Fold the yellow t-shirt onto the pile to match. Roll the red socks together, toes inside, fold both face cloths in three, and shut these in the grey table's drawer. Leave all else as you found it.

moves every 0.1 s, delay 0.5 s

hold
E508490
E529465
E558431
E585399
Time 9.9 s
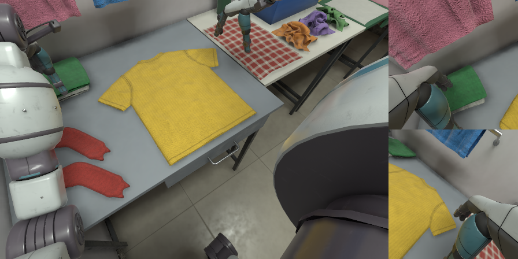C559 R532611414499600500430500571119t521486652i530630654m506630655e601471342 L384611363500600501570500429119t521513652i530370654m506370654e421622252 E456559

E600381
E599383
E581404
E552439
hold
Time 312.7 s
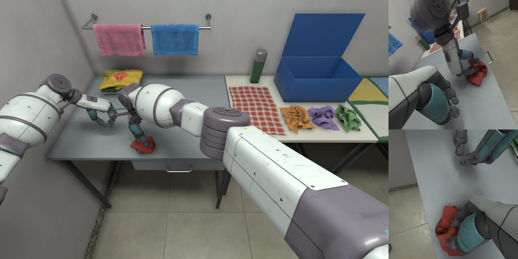C549 R437683387539580454448560560004t522543654i530568656m506566655e516595328 L394666404500600500407500463004t521454653i530430654m506430654e369611288 E500549

hold
R500500500
hold
hold
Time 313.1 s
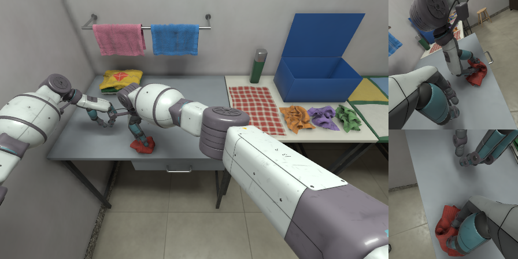C549 R437683387539580454448560560004t522543654i530568656m506566655e516595329 L394666404500600500407500463004t521454653i530430654m506430654e368611288 E500549

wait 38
L498500494500498500500
R500500500500499500500 L495500488500496500500
R499500500500497500500 L492500481500494500500
R498499500501495500500 L490500477500493500500
R497498500501492501500 L488500472500491500500
R497498500502489502500 L486500468500490500500
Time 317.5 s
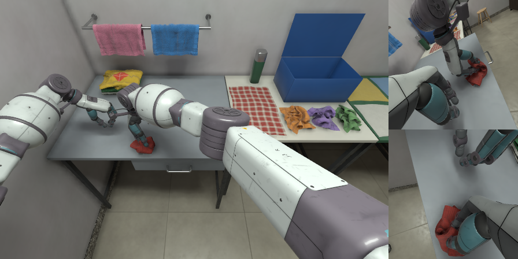C549 R437683387539580454448560561004t522543654i530568656m506566655e517595329 L394666404500600500407500463004t521454653i530430654m506430654e368612288 E500549

R496499501502487503500 L486500466500490499500
R495499501502485502500 L486500466500490499500
R493499501501484502500 L487500470500491499500
R492500501501484502500 L489500474500492500500
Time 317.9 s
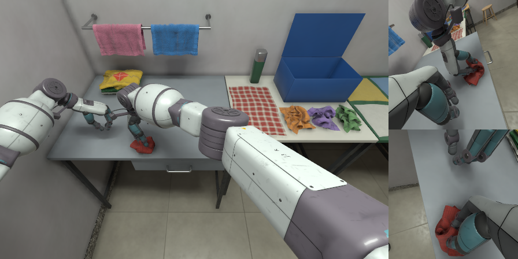C549 R437683388541580457445559558004t522543654i530568656m506566655e516594328 L391666396499600500411499455004t521454653i530430654m506430654e361613276 E500549

R493501501501486502500 L491500480500494500500
R495501501501488502500 L493501485500495500500
R496501501501491502500 L496501491
R496501501500493501500
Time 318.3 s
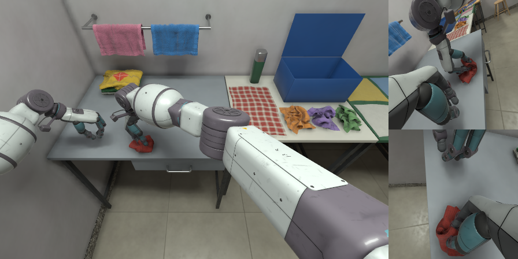C549 R436683388545583466434556550004t522543654i530568656m506566655e516595329 L386666385500600500417500444004t521454653i530430654m506430654e354612263 E500549

R498501500500496500500
hold
R500500500
hold
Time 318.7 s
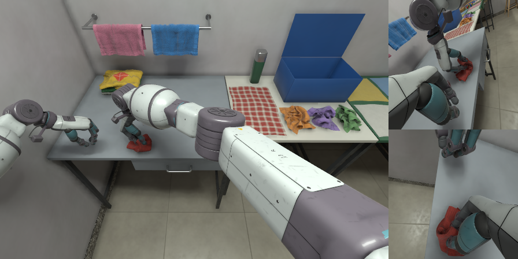C549 R433683389549584477424554537004t522543654i530568656m506566655e514594328 L382666376500600500423500436004t521454653i530430654m506430654e348610251 E500549

hold
hold
hold
hold
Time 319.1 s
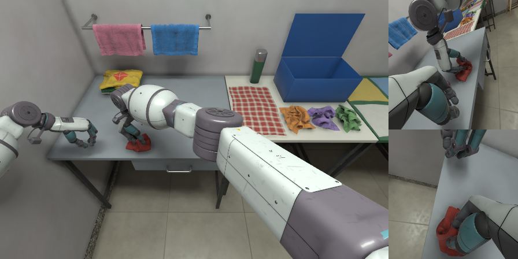C549 R432683389549585480421553532004t522543654i530568656m506566655e512594327 L382666375500600500423500436004t521454653i530430654m506430654e348609250 E500549

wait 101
R500497500 L500499500500499499500t500503500i500497500m500497500
R501495500500501501500 L500499499501498499500t500506500i500494500m500494500
R501492501500502501500 L501499499t500510500i500491500m500491500
R502492500500502501500 L501500498501499499500t500511500i500489500m500489500e497497496
R502491500500502501500 L502499499501499499500t500512500i500489500m500488500
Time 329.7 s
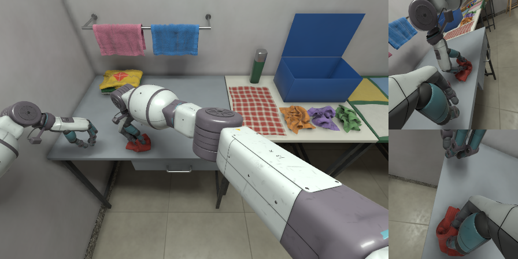C549 R432683389549585480422553532004t522543654i530568656m506566655e512594327 L382666375500600500423500436004t521454653i530430654m506430654e348609250 E500549

R503491500500503501500 L501499499501498499500t500512500i500488500m500488500
R503489500500503501500 L503499500501498498500t501512500i500489500m500489500
R505488499500503500500e515495507 L503498500502498498500t501510500i500491500m500491500
R507487499500503500500e517494508 L504499500502497498500
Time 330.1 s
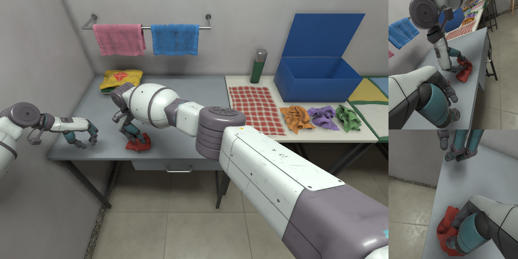C549 R432681389548585479422552533004t522543654i530568656m506566655e514594328 L382666375501600501424501435018t521461653i530423654m506423654e347609249 E500549

R507485499500504501500e519495507 L504499500502497498500t500503500
R509482500501505501500 L506499500503496497500
R511481499501507501500 L508499501504495496500
R517480497500510501500e533492509 L511501501507493495500
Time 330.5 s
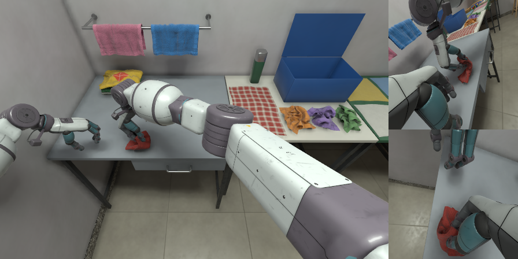C549 R433677389546586478422551536004t522543654i530568656m506566655e519593330 L383665375503600502426504433047t521476653i530408654m506408654e347609248 E500549

R523477496500512501500e540490510 L514501503510491493500
R530475495500513501500e546491509 L520501504512490491500
R534476493500514501500e549495505 L525501506513489491500
R537478494500514501500e549497503 L529501508513489491500
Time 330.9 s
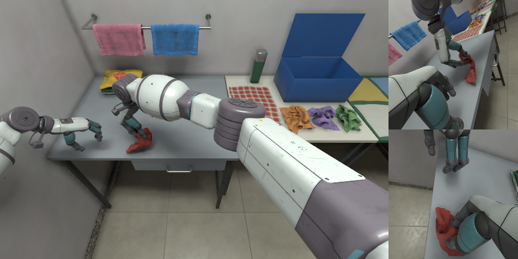C549 R436670389544587477424550541004t522543654i530568656m506566655e526591333 L385664375506600506430509429055t522480653i530405654m506404654e347609245 E500549

R538479494500513501500e547496500 L532501509513489491500
R536484495500512501500e543497498 L532502510512489492500
R533487495500511501500 L532502510512489493500
R530490495500510500500 L532503510511490495500
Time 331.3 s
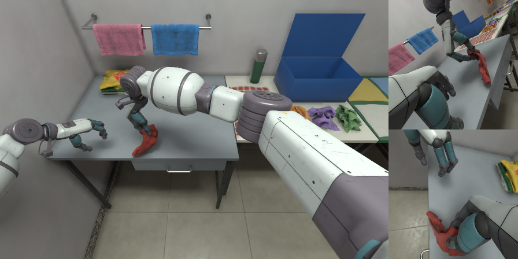C549 R446661386538588471431548554004t522543654i530568656m506566655e541588336 L392665377515597521441525424055t522480653i530405654m506404654e349614238 E500549

R529491496500508500500 L532505510510491496500
R527491497500507500500 L531505511509492497500
R527493498500507500500 L530507510509492497500
R524495497500506500500 L529508510508492498500
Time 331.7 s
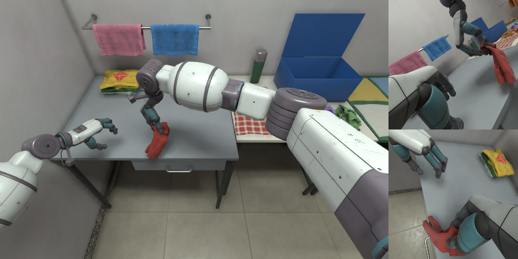C549 R460654384531589466441546566004t521543654i530568656m506566655e561587337 L404665382521590539457544422055t522480653i530405654m506404654e357626231 E500549

R522496497500506500500 L528507509507493498500
R519496498500505500500e520497496 L525506509506494498500
R518497499500505500500e518496496 L523507508506495498500
R515498498500504500500 L520507507505495499500
